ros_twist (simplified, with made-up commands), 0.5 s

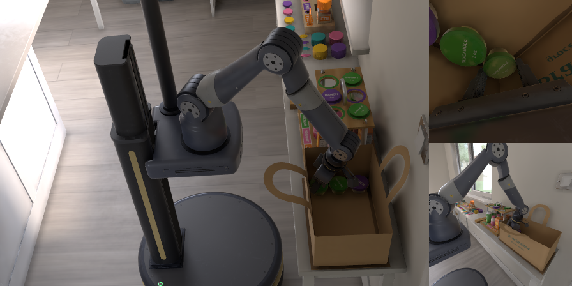R 409 -155 42, -29 20 -94, -57 -82 0, 56. Base. Camera 256 -1338 1468, -9 69 -72, 99 2 -11

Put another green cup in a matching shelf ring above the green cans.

twist: {linear: {x: 0.000, y: -0.001, z: 0.081}, angular: {x: 0.00, y: 0.00, z: 0.00}}
gripper: {position: 0.055}
cmd_vel: {linear: {x: 0.000, y: 0.000}, angular: {z: 0.000}}
